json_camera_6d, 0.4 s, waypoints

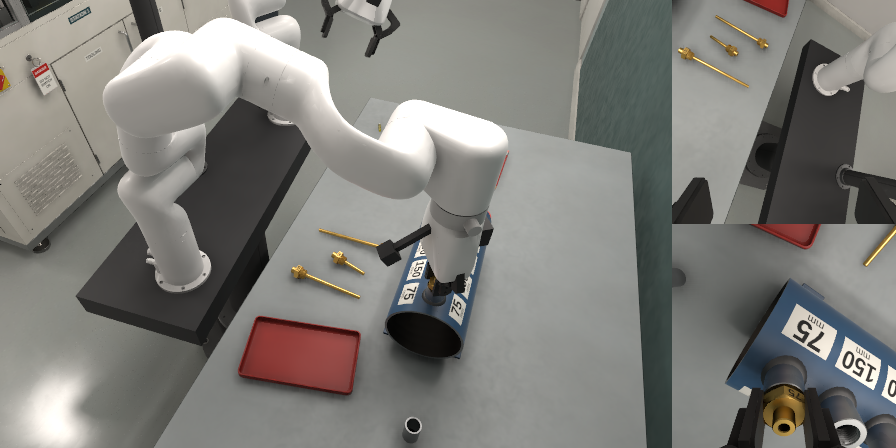R 166 83 753, 0 68 74, -21 -72 66, 26. L 24 -368 948, -37 89 27, -91 -30 -28, 89. Camera 818, 0 -68 -73
{"right": {"position": [0.166, 0.083, 0.753], "rotation": [-0.978, 0.155, -0.140, -0.209, -0.719, 0.663], "gripper": 0.026}, "left": {"position": [0.024, -0.368, 0.948], "rotation": [0.166, 0.349, -0.923, -0.913, -0.298, -0.277], "gripper": 0.089}}

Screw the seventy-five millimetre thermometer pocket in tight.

{"right": {"position": [0.165, 0.084, 0.753], "rotation": [-1.000, -0.004, 0.007, 0.008, -0.735, 0.678], "gripper": 0.000}, "left": {"position": [0.024, -0.368, 0.948], "rotation": [0.166, 0.348, -0.923, -0.913, -0.298, -0.277], "gripper": 0.089}}
